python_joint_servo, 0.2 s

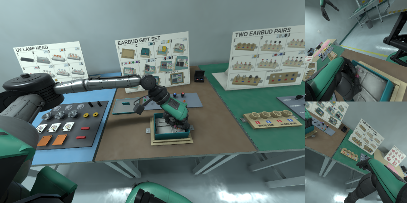R joints 92 135 -57 132 120 -68 -10, 302 -422 235, 0 0 -100, 98 21 0, 96, tips 15 -12 123, 21 106 124, 4 106 125, -13 107 122, -28 104 102. L joints 89 55 -88 119 106 -53 -42, 399 47 38, -1 -8 -100, 11 99 -8, 5, tips 17 -33 106, 18 -62 108, 7 -43 74, -10 -40 66, -22 -39 59. Torso joints 180. Base. Camera 170 32 424, 62 30 -72, 36 -93 -8
right.servo_j([1.608, 2.350, -0.993, 2.311, 2.086, -1.179, -0.177])
right.gripper.move(0.096)
right.move_thumb(0.015, -0.012, 0.123)
right.move_index(0.021, 0.106, 0.124)
right.move_middle(0.004, 0.106, 0.125)
right.move_ring(-0.013, 0.107, 0.122)
right.move_little(-0.028, 0.104, 0.102)
left.servo_j([1.561, 0.963, -1.535, 2.071, 1.858, -0.921, -0.741])
left.gripper.move(0.005)
left.move_thumb(0.017, -0.033, 0.106)
left.move_index(0.018, -0.062, 0.108)
left.move_middle(0.007, -0.043, 0.074)
left.move_ring(-0.010, -0.040, 0.066)
left.move_little(-0.022, -0.039, 0.059)
torso.move(0.180)
base.move(0.000, 0.000, 0.000)

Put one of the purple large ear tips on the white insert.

left.servo_j([1.580, 0.971, -1.515, 2.082, 1.876, -0.945, -0.727])
left.gripper.move(0.004)
left.move_thumb(0.017, -0.032, 0.106)
left.move_index(0.018, -0.061, 0.107)
left.move_middle(0.006, -0.043, 0.074)
left.move_little(-0.021, -0.039, 0.059)
